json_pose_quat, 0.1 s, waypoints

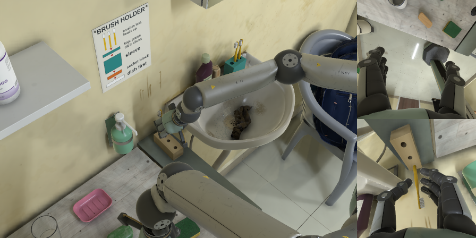R 751 -36 135, 48 -21 -86, 51 85 8, 16, tips 0 -18 145, 23 17 147, 0 16 147, -23 16 146. L 460 448 338, 0 0 -100, 0 -100 0, 126, tips 0 76 145, 23 -74 147, 0 -74 147, -23 -74 147. Base. Camera 233 755 1259, 34 -57 -75, -85 -53 1
{"right": {"position": [0.751, -0.036, 0.135], "rotation": [0.267, 0.267, 0.925, -0.035], "gripper": 0.016, "thumb": [0.000, -0.018, 0.145], "index": [0.023, 0.017, 0.147], "middle": [0.000, 0.016, 0.147], "ring": [-0.023, 0.016, 0.146]}, "left": {"position": [0.460, 0.448, 0.338], "rotation": [0.001, 1.000, 0.000, -0.001], "gripper": 0.126, "thumb": [0.000, 0.076, 0.145], "index": [0.023, -0.074, 0.147], "middle": [0.000, -0.074, 0.147], "ring": [-0.023, -0.074, 0.147]}, "base": [0.000, 0.000, 0.000]}

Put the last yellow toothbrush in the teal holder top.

{"right": {"position": [0.751, -0.039, 0.136], "gripper": 0.017, "index": [0.023, 0.016, 0.147]}, "left": {"position": [0.460, 0.447, 0.338]}}
